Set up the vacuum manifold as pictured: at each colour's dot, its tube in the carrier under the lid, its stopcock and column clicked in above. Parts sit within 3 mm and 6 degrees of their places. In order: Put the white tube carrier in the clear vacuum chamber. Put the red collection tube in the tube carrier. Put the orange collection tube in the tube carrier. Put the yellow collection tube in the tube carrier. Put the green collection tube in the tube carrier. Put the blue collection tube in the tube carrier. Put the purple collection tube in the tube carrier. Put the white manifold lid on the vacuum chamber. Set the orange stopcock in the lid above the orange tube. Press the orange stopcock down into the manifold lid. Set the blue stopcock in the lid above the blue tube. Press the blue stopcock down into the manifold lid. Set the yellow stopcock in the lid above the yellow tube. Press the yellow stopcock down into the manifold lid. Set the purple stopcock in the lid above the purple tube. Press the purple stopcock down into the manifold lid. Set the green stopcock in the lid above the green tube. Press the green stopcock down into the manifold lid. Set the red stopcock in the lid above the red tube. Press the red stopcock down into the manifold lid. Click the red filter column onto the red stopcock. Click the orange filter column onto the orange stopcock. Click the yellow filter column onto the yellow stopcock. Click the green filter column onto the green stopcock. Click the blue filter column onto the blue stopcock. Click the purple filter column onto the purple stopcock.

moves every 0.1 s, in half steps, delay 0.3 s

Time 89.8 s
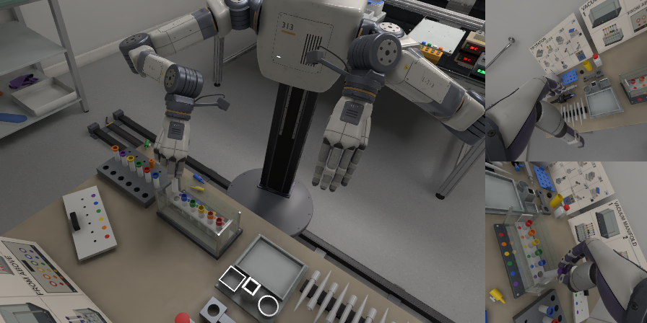C546 R476660389483599499503500400008t515534624i524556626m506557625r490543556l478542551e437630481 L557619365500600500537500593096t515512623i521394624m504394625r487393622l472396602e642605395

R500500502
hold
R498500500
R496502498500500496500
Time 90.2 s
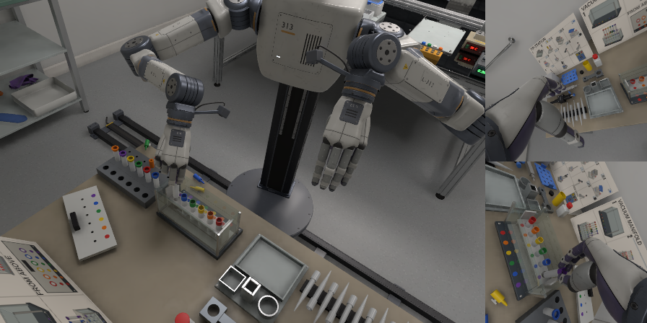C546 R476664389483599499503499400008t515534624i524556626m506557625r490543556l478542551e438633482 L557619365500600500537500593096t515512623i521394624m504394625r487393622l472396602e642605395

R496506496501500492500
R496510498
R498512500
R500512500
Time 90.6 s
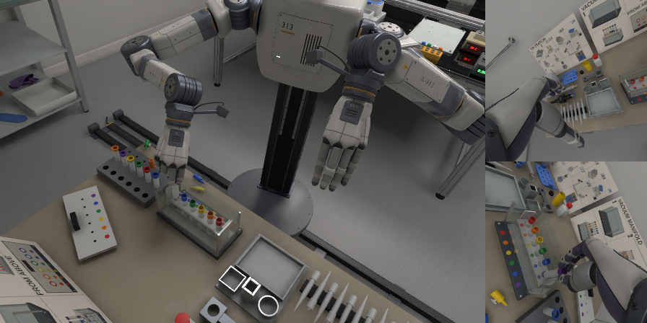C546 R475665389485599499503499400008t515534624i524556626m506557625r490543556l478542551e438633482 L557619365500600500537500593096t515512623i521394624m504394625r487393622l472396602e642605395

R500512500
R500512498
R500512500
R500512500
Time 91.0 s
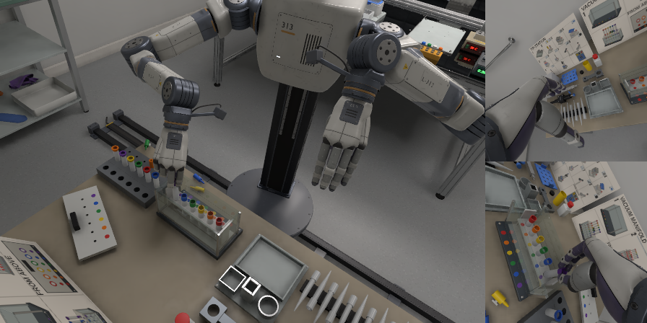C546 R475667389486599499503499400008t515534624i524556626m506557625r490543556l478542551e438634483 L557619365500600500537500593096t515512623i521394624m504394625r487393622l472396602e642605395

R500512500
R500514500
R500514500
R500512500
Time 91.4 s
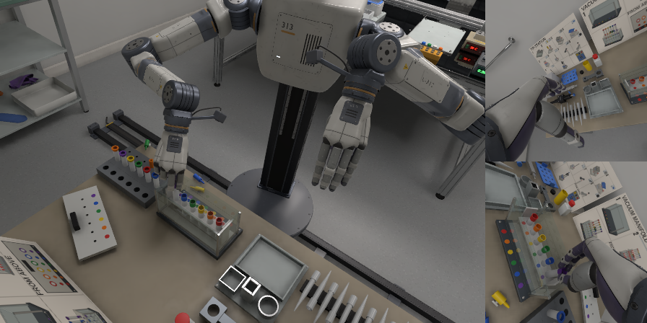C546 R475669389486599499503499400008t515534624i524556626m506557625r490543556l478542551e438635484 L557619365500600500537500593096t515512623i521394624m504394625r487393622l472396602e642605395

R500510500
R500512500
R500512500
R500512500
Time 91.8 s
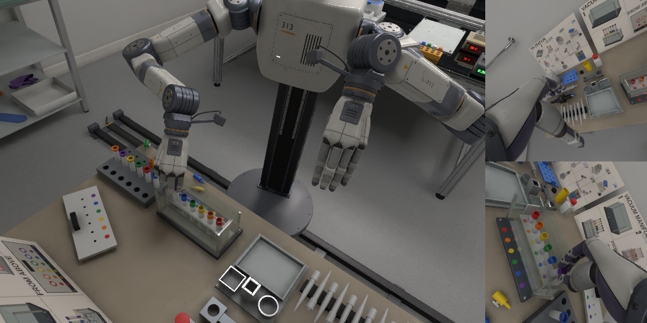C546 R475672389486599499503499400008t515534624i524556626m506557625r490543556l478542551e438636484 L557619365500600500537500593096t515512623i521394624m504394625r487393622l472396602e642605395

R500512500
R500514500
R500512500
R500508500
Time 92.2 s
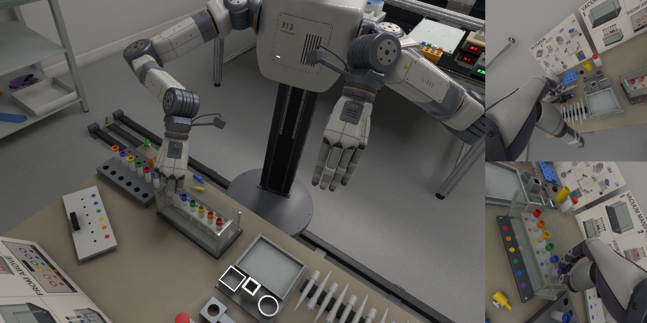C546 R475674389486599499503499400008t515534624i524556626m506557625r490543556l478542551e439637484 L557619365500600500537500593096t515512623i521394624m504394625r487393622l472396602e642605395

hold
hold
hold
Rt500507498i499496499m500497499
